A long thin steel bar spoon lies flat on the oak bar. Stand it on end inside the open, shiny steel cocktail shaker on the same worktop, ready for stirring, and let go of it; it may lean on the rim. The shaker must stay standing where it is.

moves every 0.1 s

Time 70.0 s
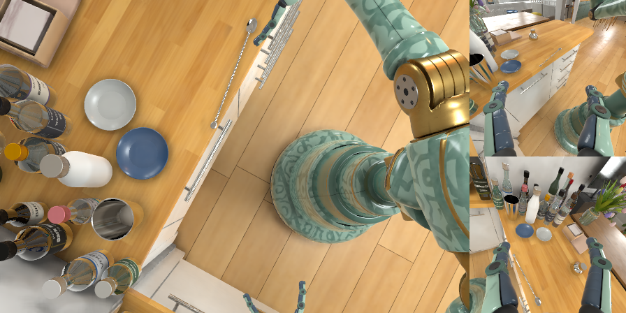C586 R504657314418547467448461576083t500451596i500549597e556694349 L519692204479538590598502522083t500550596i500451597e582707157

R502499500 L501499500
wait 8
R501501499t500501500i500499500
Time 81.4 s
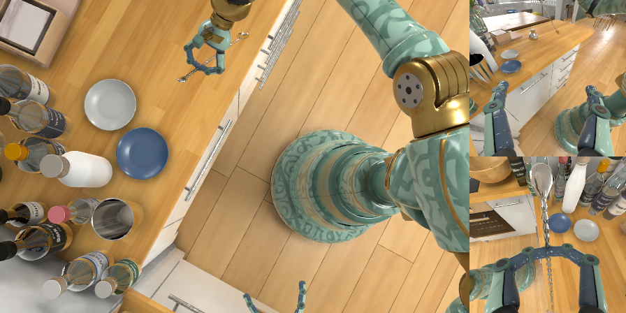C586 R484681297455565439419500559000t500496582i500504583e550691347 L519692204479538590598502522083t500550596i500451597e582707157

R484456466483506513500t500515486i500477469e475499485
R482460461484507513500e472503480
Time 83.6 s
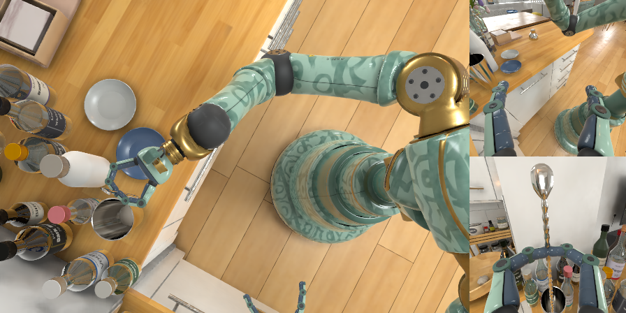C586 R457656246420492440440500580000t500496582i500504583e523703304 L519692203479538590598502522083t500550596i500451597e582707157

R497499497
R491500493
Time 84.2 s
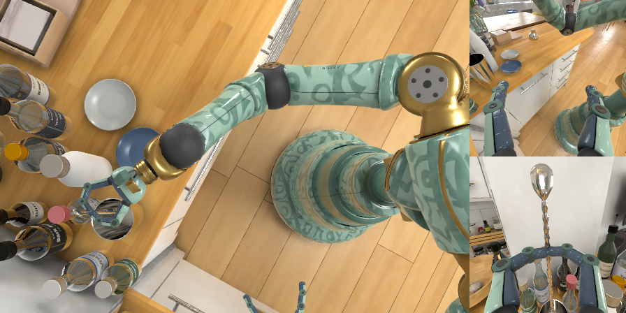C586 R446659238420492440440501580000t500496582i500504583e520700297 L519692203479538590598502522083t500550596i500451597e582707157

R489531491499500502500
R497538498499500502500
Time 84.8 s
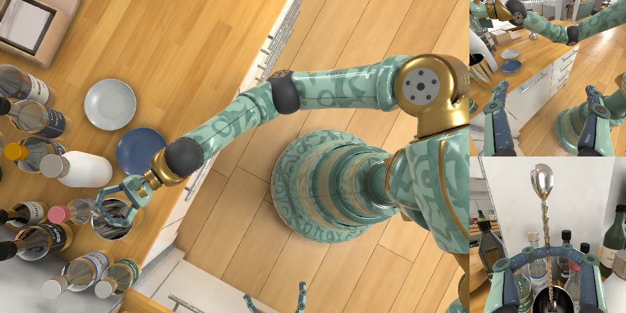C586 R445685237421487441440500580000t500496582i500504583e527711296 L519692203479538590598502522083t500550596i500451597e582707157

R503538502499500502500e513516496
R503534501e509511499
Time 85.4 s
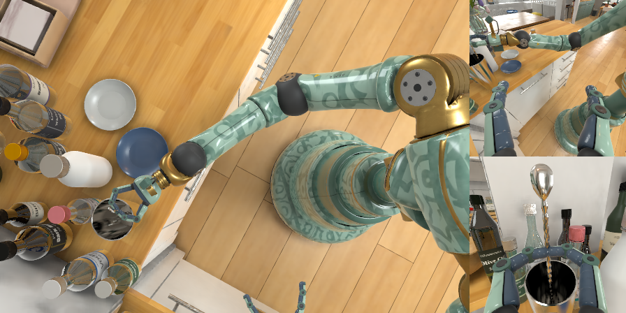C586 R445703237421486441440500580000t500496582i500504583e532717297 L519692203479538590598502522083t500550596i500451597e582707157

hold
hold
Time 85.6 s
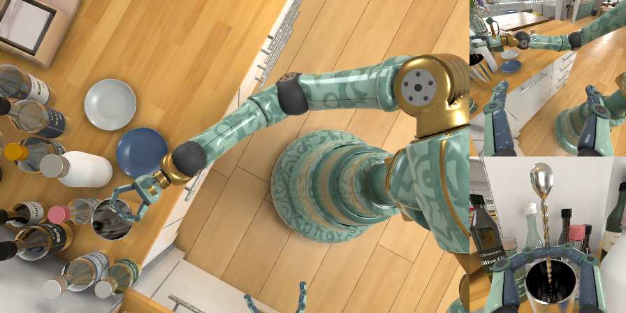C586 R445703237421485441440500580000t500496582i500504583e532717297 L519692203479538590598503522083t500550596i500451597e582707157

R501502500
hold
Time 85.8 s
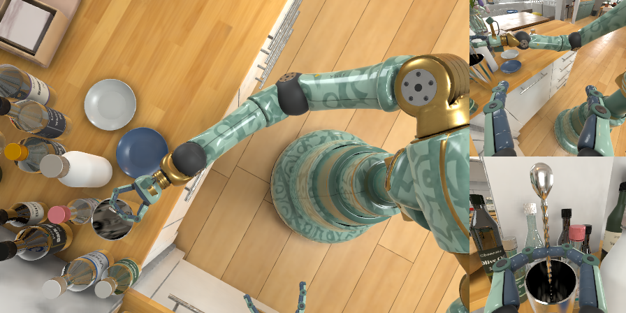C586 R445703237421485441440500580000t500496582i500504583e532717297 L519692203479538590598502522083t500550596i500451597e582707157

R501499501500500500500
hold
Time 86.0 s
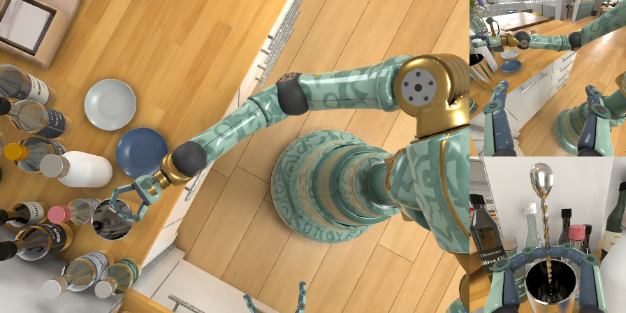C586 R445703237421485441440500580000t500496582i500504583e532717297 L519692203479538590598502522083t500550596i500451597e582707157

hold
Ri500478467 L502499501
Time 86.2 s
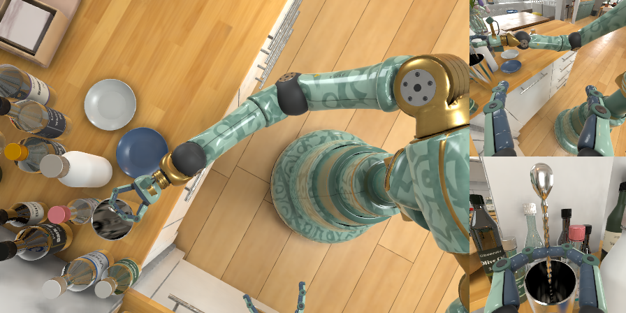C586 R445703237421485441440500580000t500496582i500504583e532717297 L519692203479538590598502522083t500550596i500451597e582707157

hold
hold
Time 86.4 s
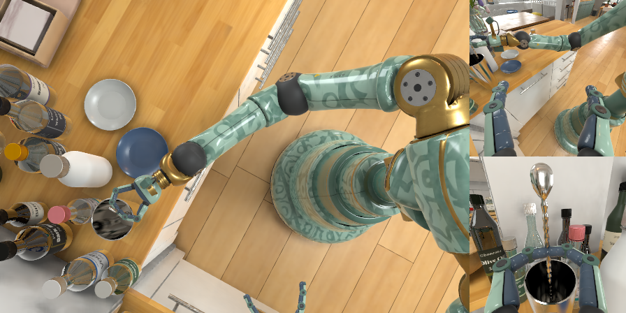C586 R445703237421485441440500580000t500496582i500504583e532717297 L519692203479538590598502522083t500550596i500451597e582707157

hold
hold
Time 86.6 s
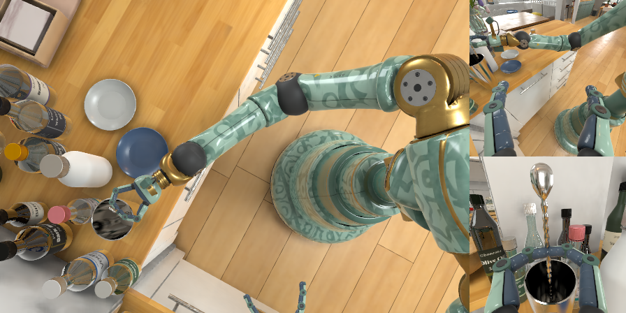C586 R445703237421485441440500580000t500496582i500504583e532717297 L519692203479538590598502522083t500550596i500451597e582707157

hold
Rt500512491i500479476
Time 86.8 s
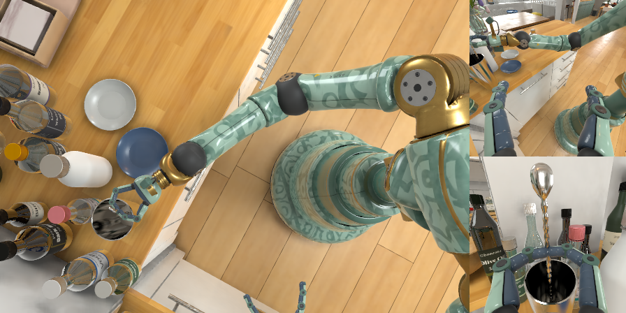C586 R445703237421485441440500580000t500496582i500504583e532717297 L519692203479538590598502522083t500550596i500451597e582707157

Rt500504497i500490493
Rt500499500i500500501
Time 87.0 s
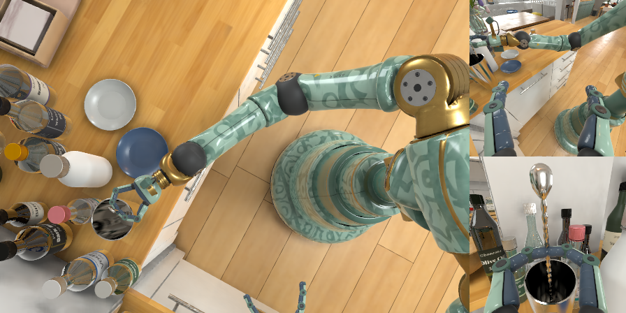C586 R445703237421485441440500580000t500495583i500504584e532717297 L519692203479538590598502522083t500550596i500451597e582707157

Rt500497500i500502500
Rt500496500i500504500
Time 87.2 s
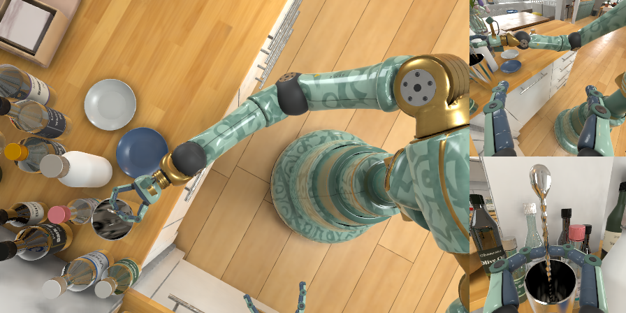C586 R445703237421485441440500580001t500493583i500505584e532717297 L519692203479538590598502522083t500550596i500451597e582707157

Rt500493501i500508500
Rt500495501
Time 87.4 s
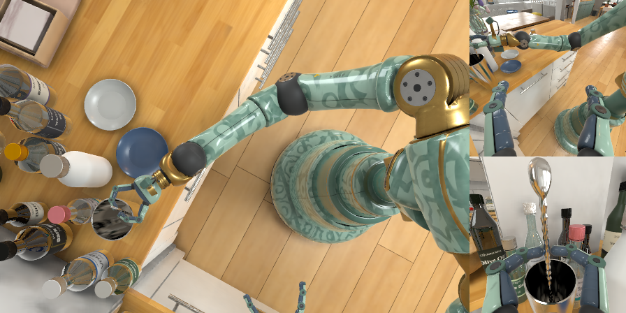C586 R445703237421485441440500580010t500489583i500510584e532718297 L519692203479538590598502522083t500550596i500451597e582707157

Rt500497501i500505501
hold
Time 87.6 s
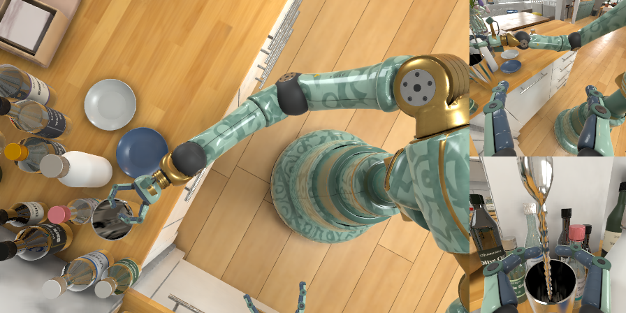C586 R445703237421485441440500580014t500487584i500512584e532718297 L519692203479538590598502522083t500550596i500451597e582707157

hold
Rt500495500i500505500
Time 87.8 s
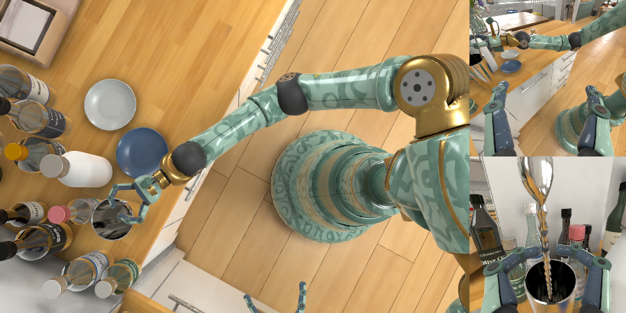C586 R445703237421485441440500580015t500487584i500513585e532718297 L519692203479538590598502522083t500550596i500451597e582707157

R503500501t500484501i500516501
R505501502t500483501i500516502
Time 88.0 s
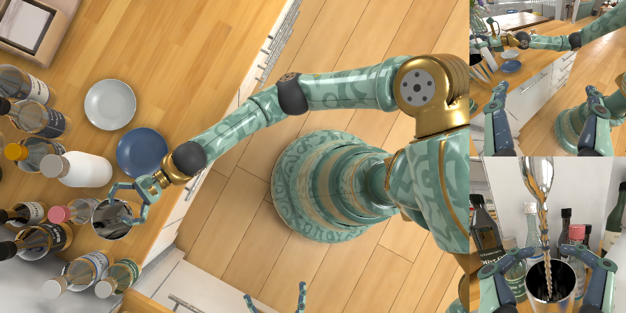C586 R445703237421485441440500580032t500478585i500521586e532718297 L519692203479538590598502522083t500550596i500451597e582707157

R507500504
R509498507
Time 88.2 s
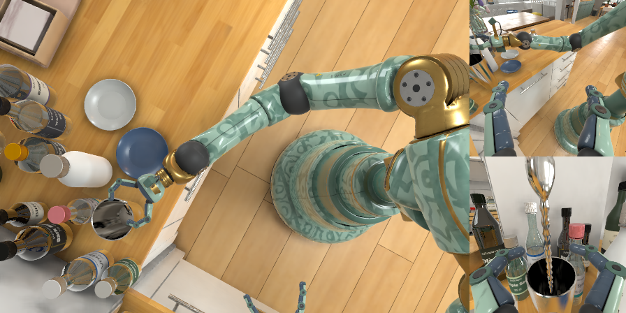C586 R447703238421485441440500580047t500470585i500528587e533719298 L519692203479538590598502522083t500550596i500451597e582707157

R513496510
R516495512
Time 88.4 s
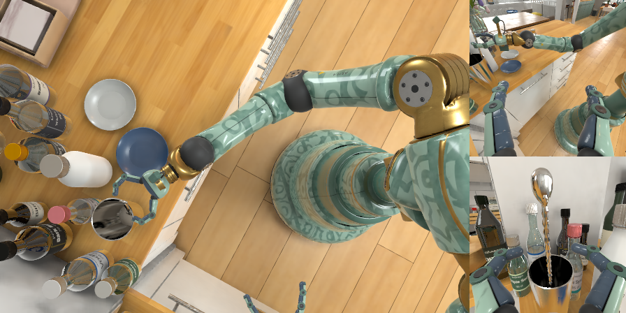C586 R450702240421485441440500580049t500469585i500529587e535721299 L519692203479538590598502522083t500550596i500451597e582707157

R520494515
R524494517e518512510
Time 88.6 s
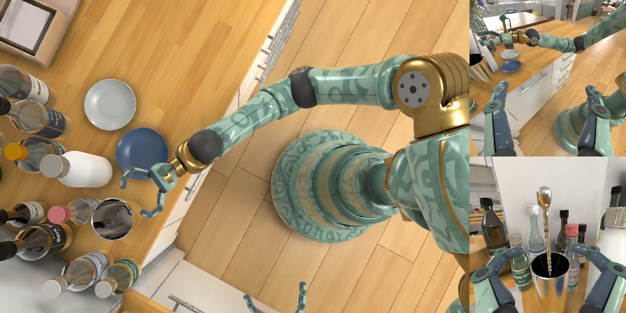C586 R454701244421485441440500580049t500469585i500529587e539723302 L519692203479538590598502522083t500550596i500451597e582707157

R526493518e520512511
R526493518e519510513
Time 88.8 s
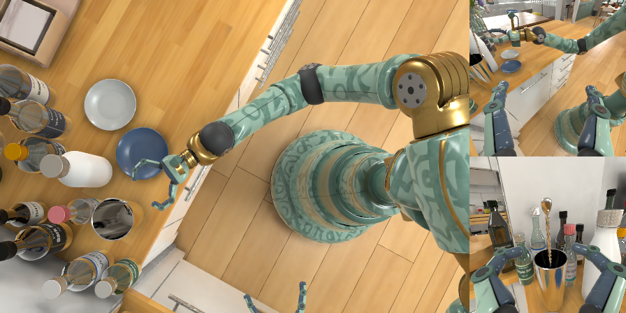C586 R460700248421485441440500580049t500469585i500529587e544726304 L519692203479538590598502522083t500550596i500451597e582707157

R522494516e515506513
R516495513e511504510
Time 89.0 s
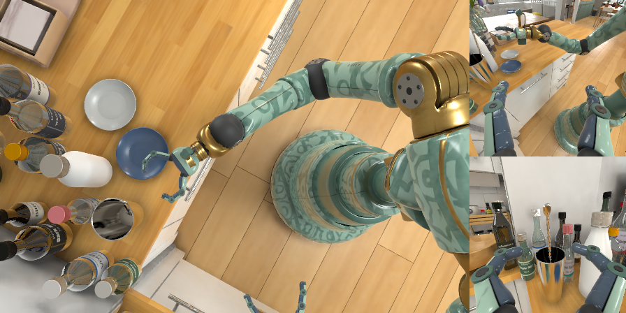C586 R464699251421486441440500580049t500469585i500529587e548728307 L519692203479538590598502522083t500550596i500451597e582707157

R509497507e505502505
Re501500501
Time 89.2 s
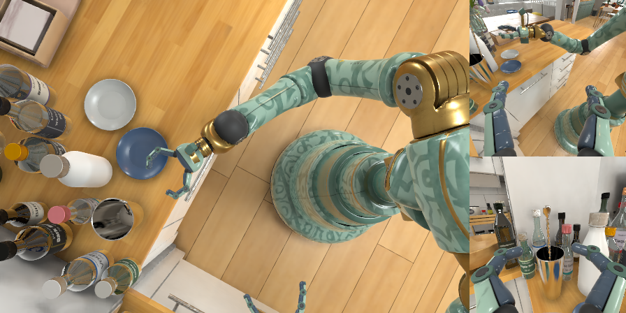C586 R465698252421485441440500580049t500469585i500529587e549728308 L519692203479538590598502522083t500550596i500451597e582707157

hold
hold
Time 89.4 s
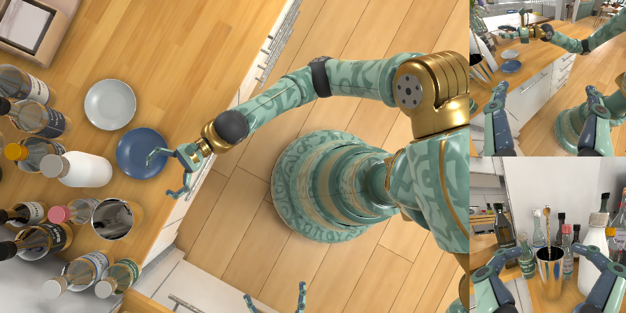C586 R465699252421485441440500580049t500469585i500529587e549728308 L519692203479538590598502522083t500550596i500451597e582707157

hold
hold
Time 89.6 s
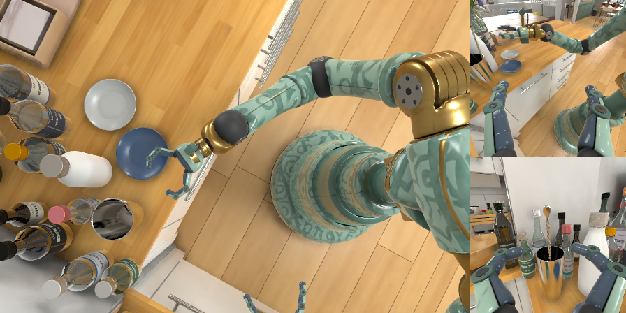C586 R465699252421485441440500580049t500469585i500529587e549728308 L519692203479538590598502522083t500550596i500451597e582707157

hold
hold
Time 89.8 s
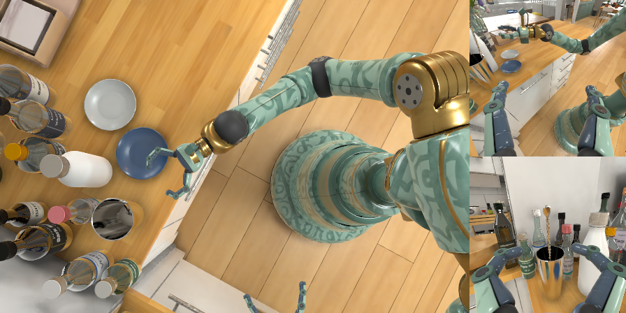C586 R465699252421485441440500580049t500469585i500529587e549728308 L519692203479538590598502522083t500550596i500451597e582707157

hold
hold
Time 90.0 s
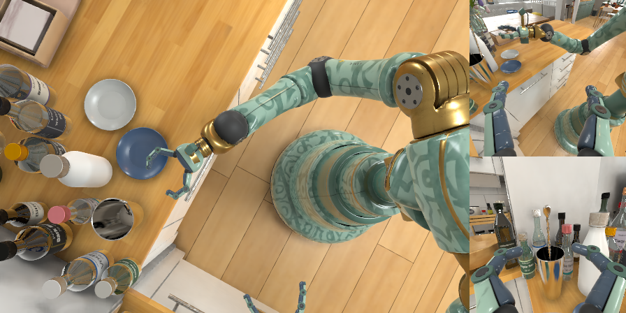C586 R465699252421485441440500580049t500469585i500529587e549728308 L519692203479538590598502522083t500550596i500451597e582707157

hold
hold
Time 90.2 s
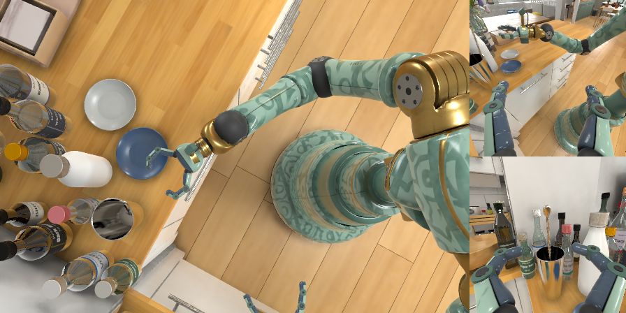C586 R465699252421485441440500580049t500469585i500529587e549728308 L519692203479538590598502522083t500550596i500451597e582707157

hold
hold
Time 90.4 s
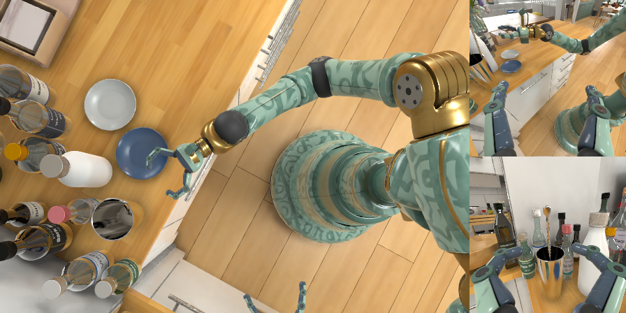C586 R465699252421485441440500580049t500469585i500529587e549728308 L519692203479538590598502522083t500550596i500451597e582707157

hold
hold
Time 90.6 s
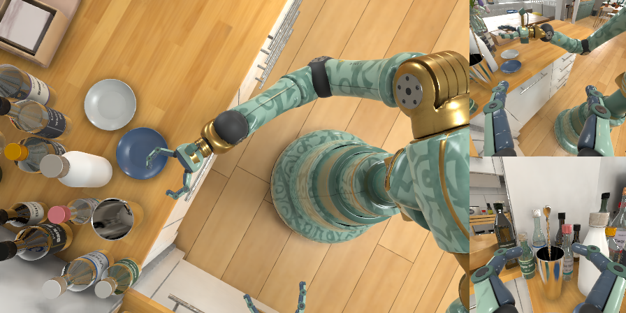C586 R465699252421485441440500580049t500469585i500529587e549728308 L519692203479538590598502522083t500550596i500451597e582707157

hold
hold
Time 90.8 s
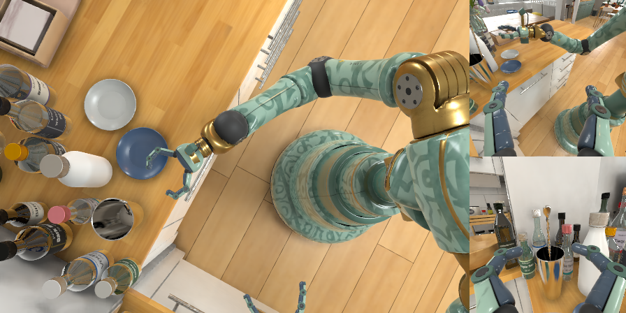C586 R465699252421485441440500580049t500469585i500529587e549728308 L519692203479538590598502522083t500550596i500451597e582707157

done
